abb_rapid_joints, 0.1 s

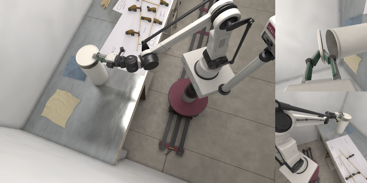R joints 3 17 122 -71 36 -15, 799 -182 1217, 77 -60 -19, -15 12 -98, 3. Torso joints 414. Base. Camera 681 432 2121, -6 -33 -94, -95 31 -5
MoveAbsJ [3.2,16.6,122.1,-71.1,36.2,-15.5], vmax, fine, tool0;
g_MoveTo 3.1;
Set_torso [414.5];
Set_base [0.0,0.0,0.0];

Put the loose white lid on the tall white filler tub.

MoveAbsJ [4.5,19.5,122.0,-65.4,36.0,-20.5], vmax, fine, tool0;
g_MoveTo 0.0;
Set_base [0.1,0.1,0.0];
